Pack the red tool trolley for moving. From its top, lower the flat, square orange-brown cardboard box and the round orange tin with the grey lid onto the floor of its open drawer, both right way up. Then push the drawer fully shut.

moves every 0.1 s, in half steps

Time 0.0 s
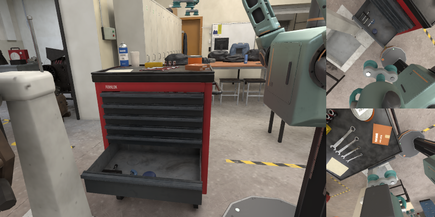C517 R542456540493600497591505459040e587429483 L518468424498599511594499534040e571429369

hold
R502500501501500498500
R509506508504496495500
R518516519509492487500e502498494
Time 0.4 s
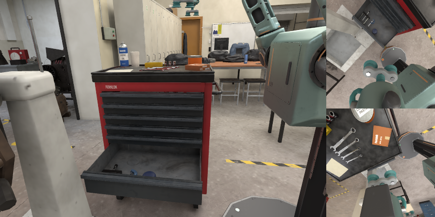C517 R543457541496600499592504461040e587429482 L518468424498599511594499534040e571429369

R529526531514486478500e502496489
R540532543519478472500e502496483
R549538551522472469500e503496479 L498500499
R550544555523466467500e502494473
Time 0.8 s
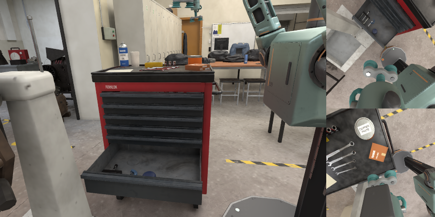C517 R551465551515598514596489476040e587428479 L517468424498599511594499534040e571429369

R548552558525460469500e504494469
R543560554522454474500e505492467
R537568543519452482500e506494466
R529576525512450492500e506494463
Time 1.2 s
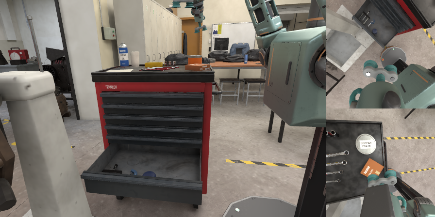C517 R559478561523591534596474505040e588427473 L517468424498599511594499534040e571429369

R519582506507450504500e507494461
R509584487502454513500e509494463
R501578469497460521500e508496467
R494568455495468527500e508498470
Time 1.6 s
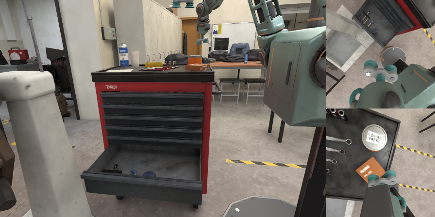C517 R561495557501592539593484534040e589426466 L517468424498599511594499534040e571429369

R491556450492474530500e508498473
R488544450492480530500e507498480
R489530455493486526500e506498484
R491518465494492519500e506498490
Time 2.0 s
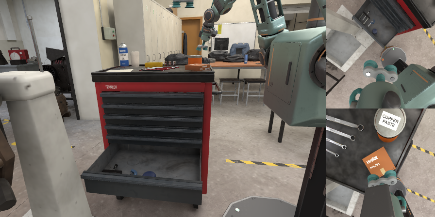C517 R559504547479592534589504546040e590426461 L518468424498599511594499534040e571429369

R494510479496496510500e504498495
Re502498501
R500500500499498502500
hold
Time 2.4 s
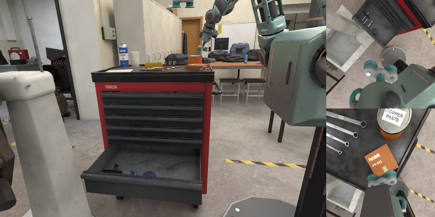C517 R558504546475591532588507548040e590426460 L517468424498599511594499534040e571429369

hold
R496516507492500493500
R491532513482500487500
R487544521475502480500
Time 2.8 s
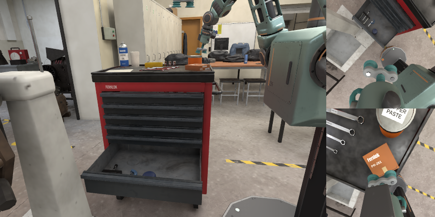C517 R557508547481595524588506547040e589426465 L518468424497599511594499534040e571429369

R486548522473502479500
R489548519473500479500
R490544515473500479460
R492540512478500483500
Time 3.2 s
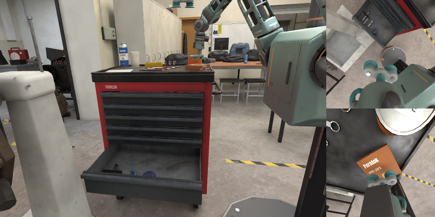C517 R554518551496600505589501546040e582431481 L518468424497599511594499534040e571429369

R494542510484500488500
R495542509
R496540505
R499532502500500500500
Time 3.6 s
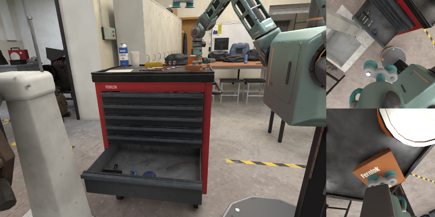C517 R553526553500600500589500546000e578435489 L517468424498599511594499534040e571429369

R500524500
R500524500
R500522500
R500512500
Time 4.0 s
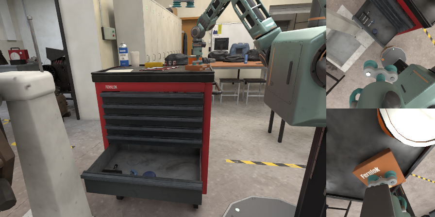C517 R553526553500600500589500546000e578435490 L518468423497599511594499534040e571429369

R500500500
R500480500
R500460500
R501448498
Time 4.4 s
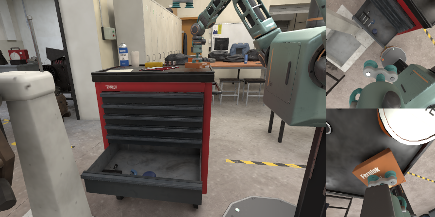C517 R553521553500600500589500546000e580434489 L517468424498599511594499534040e571429369

R501450498e513490485
R500468500e506494490
hold
hold
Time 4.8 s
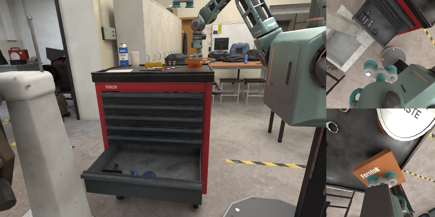C517 R553516553500600500589500546000e582432487 L517468424498599511594499534040e571429369

hold
R485498468500504500500
R470498434500510500500
R458496408500512500500
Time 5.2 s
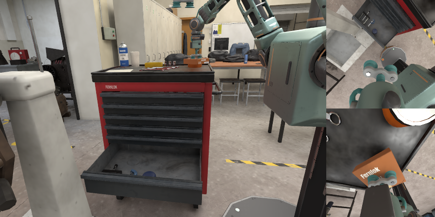C517 R549516544500600500591500542000e582431482 L518468424498599511594499534040e571429369

R455496397500514500500
R452498394500516500500
R452498394499516502500
R452498394499514502500
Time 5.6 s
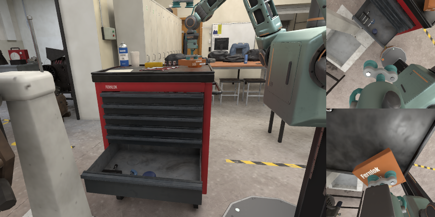C517 R540515522500600501595500532000e583429468 L517468424498599511594499534040e571429369

R452498394499514502500e506498444
R452498391498516499500
R452500391498516499500
R452508394499516502500
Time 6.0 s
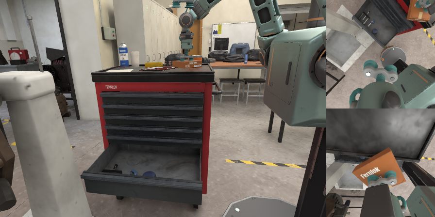C517 R530516500501600501598499521000e585429457 L517468424498599511594499534040e571429369

R455520397499516502500
R458538402499518502500
R463556409499520502500
R471578424499522502500e472514508
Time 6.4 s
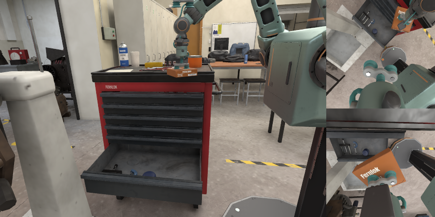C517 R522525480500600501600499508000e582431450 L518468424498599511594499534040e571429369

R479594442499522502500e467512538
R489606461499520502500e453520541
R497612476499518502500
R505616488499518502500e434542527
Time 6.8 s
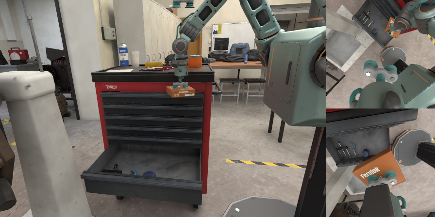C517 R520547472500600500600500494000e572436456 L518468424498599511594499534040e571429369

R507616495500516500500e432548536
R508616499500516500500
R510616501500516500500
R511616499500516503500
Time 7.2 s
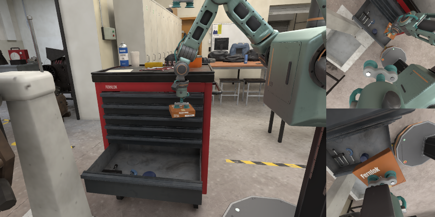C517 R522572472501600500598499482000e557448461 L518468424498599511594499534040e571429369

R510614498500514503500
R510614498500514500500
R508614499500516500500
R508616499500516500500
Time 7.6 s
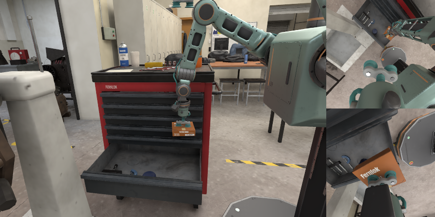C517 R523596471500600500596499471000e544466465 L517468424498599511594499534040e571429369

R510614501500516500500e454602507
R511614499502516501500
R510614498502514501500
R508614499500512500500
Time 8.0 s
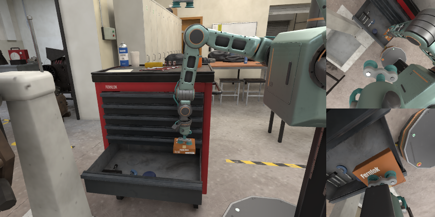C517 R525621471501600500592499461000e535488466 L517468424497599511594499534040e571429369

R506614500499510502500
R506614500
R504614498502504501500e496616502
R503612500e504614498 Le500500500
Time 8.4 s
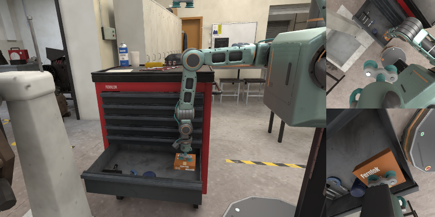C517 R526645471500600500590500457000e532512469 L518468424498599511594499534040e571429369

R500608500e511610499
R502598501e517598502
R502586501e520586502
R502566501
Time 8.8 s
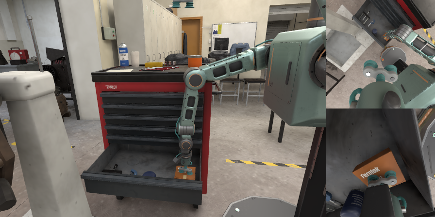C517 R526665471500600500590500457000e536533469 L517468424498599511594499534040e571429369

R500548500
R500534500
R500524500
R500512500
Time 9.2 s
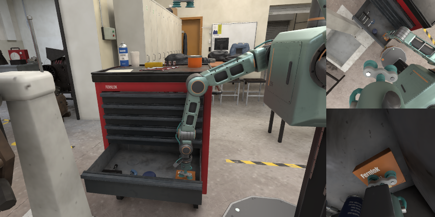C517 R526670471500600500590500457000e538541470 L518467424497599511594499534040e571429369

hold
hold
R500508500500500500530
R500504500
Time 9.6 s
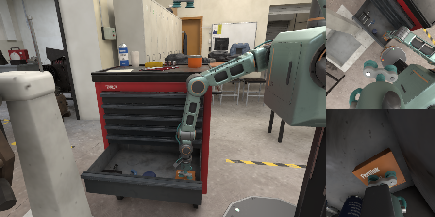C517 R526671471500600500590500457000e538541470 L518468424497599511594499534040e571429369

R500500500 L499500502
R500496500
R500488500
R500480500
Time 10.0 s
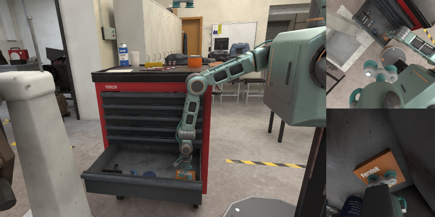C517 R526669471500600500590500457040e538540470 L518468424498599511594499534040e571429369

R500456500499500504500
R497430500499500510500
R497406500501500514500e477404493
R498394499502500515500e481394489
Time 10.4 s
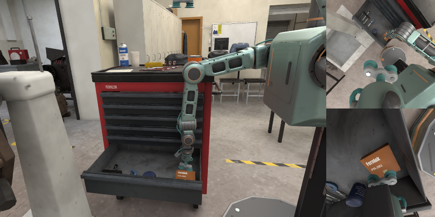C517 R526654471492600500590507457040e534526469 L518468424498599511594499534040e571429369

R497386503501500514500e486388488
R495384506502500513500e495388496
R492384512502500510500e503388500
R488386516502498507500e510390504 Le498498499
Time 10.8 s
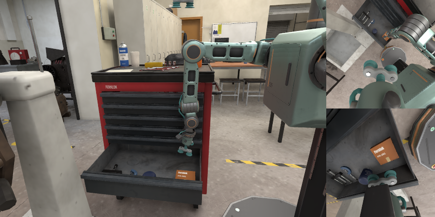C517 R525630473483599502589516457040e533503468 L518468424498599511594499534040e572430370

R486386519502500504500e517388502
R484388521502500504500
R483390522502500504500
R485388524502500504500
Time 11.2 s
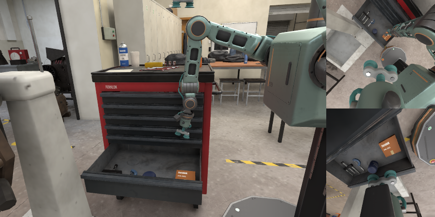C517 R522606477480598503589520458040e537480469 L517468424498599511594499534040e571429369

R485388524
R483388522503500503500e551400497
R483388522503500503500e556406493
R484386521502500504500e562410493
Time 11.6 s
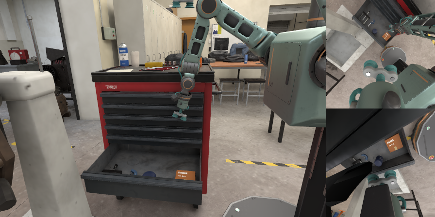C517 R519583482477597504588522458040e548459469 L517468424498599511594499534040e571429369

R486388522502500504500
R485388524502500504500
R485388524503500503500
R483386522503500503500
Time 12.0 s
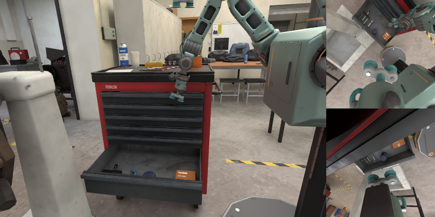C517 R516559487474596506587526458040e563442469 L518468424498599511594499534040e571429369

R486388525502500504500
R489388528502500504500
R492390536502500504500
R497392543503500505500e568464498
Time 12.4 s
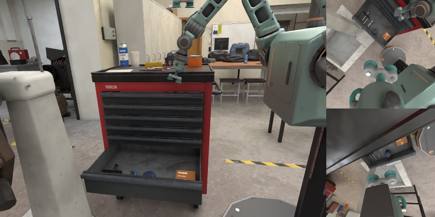C517 R514536493471595507586529459040e579431469 L518468424498599511594499534040e571429369

R505398552503500505500
R510402559505500504500
R517410568504502501500
R524418576508502499500
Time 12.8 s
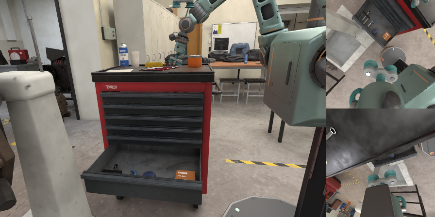C517 R516516506469594510585533459040e592425471 L518468424498599511594499534040e571429369

R530428584510502498500
R536438590511502496500
R542450595511502496500
R546458599512502495500
